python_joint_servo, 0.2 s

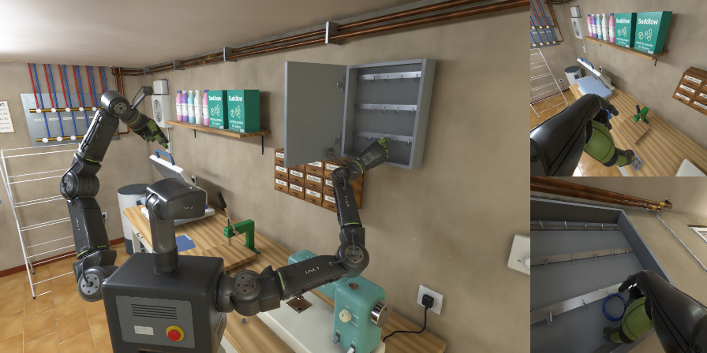R joints 116 71 -77 77 -10 -56 114, 511 -655 699, 86 -50 6, -40 -60 69, 47, tips 15 4 124, 15 89 125, 7 44 71, -10 41 62, -21 39 56. L joints 150 28 -69 63 95 -109 78, 375 138 728, 25 -53 -81, -93 -37 -4, 46, tips 15 -5 124, 15 -89 125, 6 -43 74, -10 -40 66, -22 -39 60. Torso joints 465. Camera -643 -357 898, 95 12 -27, 12 -99 -1
right.servo_j([2.028, 1.232, -1.339, 1.341, -0.171, -0.971, 1.998])
right.gripper.move(0.047)
right.move_thumb(0.015, 0.004, 0.124)
right.move_index(0.015, 0.089, 0.125)
right.move_middle(0.007, 0.044, 0.071)
right.move_ring(-0.010, 0.041, 0.062)
right.move_little(-0.021, 0.039, 0.056)
left.servo_j([2.616, 0.488, -1.200, 1.098, 1.664, -1.910, 1.365])
left.gripper.move(0.046)
left.move_thumb(0.015, -0.005, 0.124)
left.move_index(0.015, -0.089, 0.125)
left.move_middle(0.006, -0.043, 0.074)
left.move_ring(-0.010, -0.040, 0.066)
left.move_little(-0.022, -0.039, 0.060)
torso.move(0.465)

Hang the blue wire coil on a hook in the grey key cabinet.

right.move_thumb(0.014, 0.004, 0.124)
right.move_middle(0.007, 0.043, 0.074)
right.move_ring(-0.010, 0.041, 0.064)
right.move_little(-0.021, 0.039, 0.058)
left.move_thumb(0.015, -0.004, 0.124)
left.move_little(-0.021, -0.039, 0.060)
